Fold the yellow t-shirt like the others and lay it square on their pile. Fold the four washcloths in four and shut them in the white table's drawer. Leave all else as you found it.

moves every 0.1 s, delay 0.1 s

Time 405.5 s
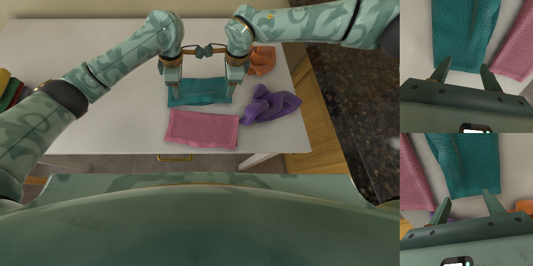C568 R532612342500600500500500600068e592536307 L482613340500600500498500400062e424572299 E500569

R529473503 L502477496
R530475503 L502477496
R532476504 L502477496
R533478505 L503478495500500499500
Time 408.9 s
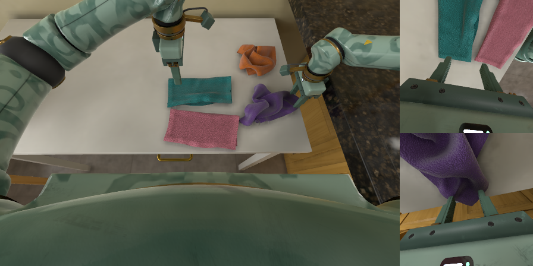C568 R595623333514599499501500600050e626536282 L486591334500600500499500400062e423555306 E500569

hold
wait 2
R500500499
R500501499
R500502499
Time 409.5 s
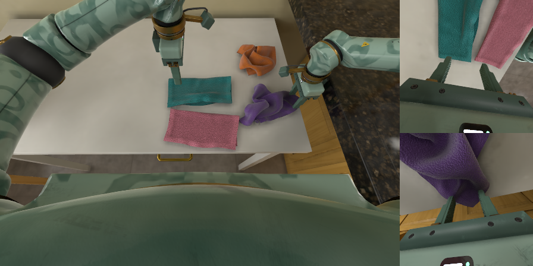C568 R595624333514599500501500600050e626536281 L486591334500600500499500400062e423555306 E500569

R500503500
R500503500
R500502499
R501502499
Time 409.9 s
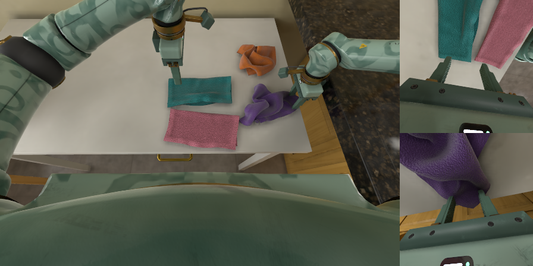C568 R595625333514599500501500600050e625537282 L486591334500600500499500400062e423555306 E500569

R501502499
R500502500
R500502500
hold
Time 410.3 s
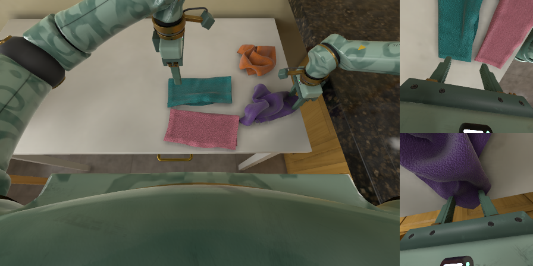C568 R595626333514599500501500600050e625537282 L486591334500600500499500400062e423555306 E500569

hold
R500502500500500500490
R501502500500500500490
R501502499500500500490
R501502499500500500490
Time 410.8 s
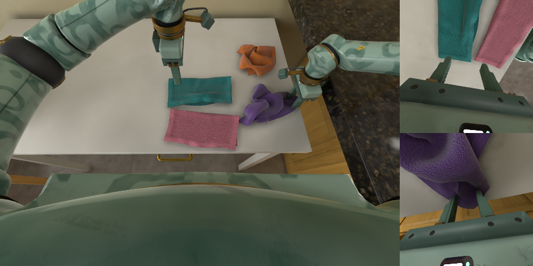C568 R595626333514599500501500600034e626537282 L486591334500600500499500400062e423555306 E500569

R500502499500500500490
R500502499500500500490
R500502499499500500490
R501502499499500500490
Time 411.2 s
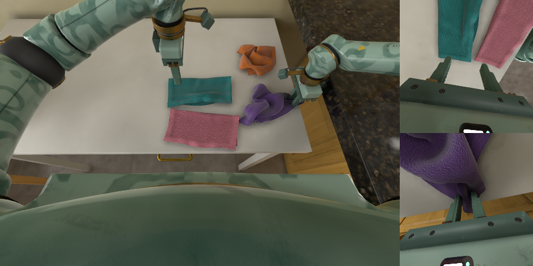C568 R595626333514599500501499600015e626537282 L486591334500600500499500400062e423555306 E500569

R501502499500500500493
R501502499500500500494
hold
hold
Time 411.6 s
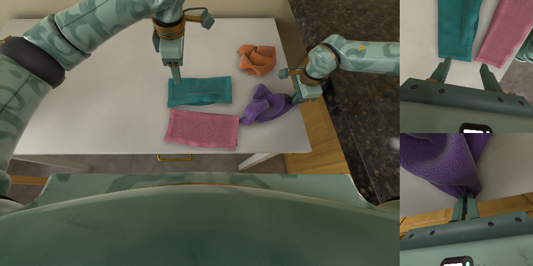C568 R595626333514599500501500600006e626537282 L486591334500600500499500400062e423555306 E500569

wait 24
R501503499
hold
R500502499
hold
hold
hold
hold
hold
hold
hold
hold
hold
hold
hold
hold
hold
R501503499
hold
R500502499
hold
hold
hold
hold
hold
hold
hold
hold
hold
R499492499 L499499499500500497488
R498479499 L497499499500500493500
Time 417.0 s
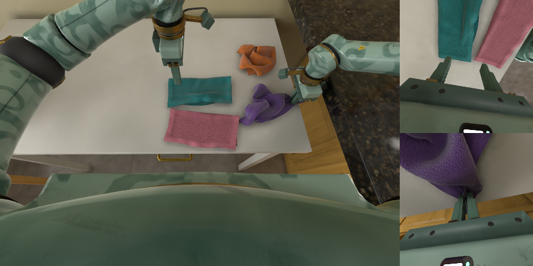C568 R595626333514599500501500600006e626537281 L486591334501600500499500400062e422555306 E500569

R495465500500500499490 L494498498500500490500
R491456499 L492497498500500488500
R489453498 L492497497500499490500
R488453498 L492498497500499492500
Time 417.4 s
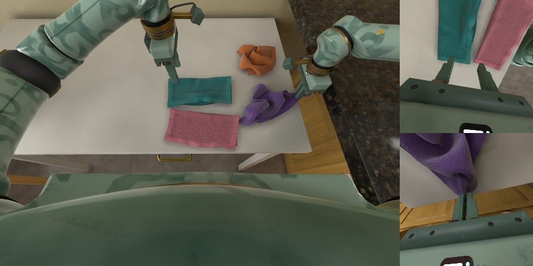C568 R593610332514599500501500600005e627529279 L484590334516599500499500400050e415561301 E500569

R486453497 L493499498500500493500
R483454497 L492499498500500494500
R482454497 L492498498500500494500e491510490
R483455497 L493498498500500494500
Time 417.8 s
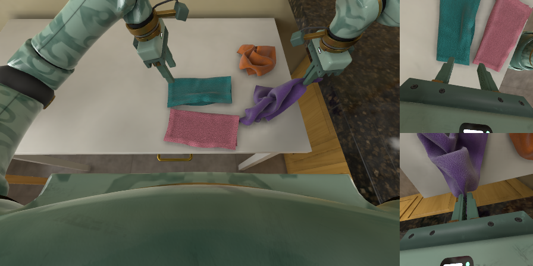C568 R586591331514599500501500600005e626520279 L481589333525597500499500400050e410565297 E500569

R483454497500500501500 L493498497500500494500
R484454497 L493498497500500494500
R486454497499500502500 L492498498500500493500
R486454497499500502500 L492498498500500493500
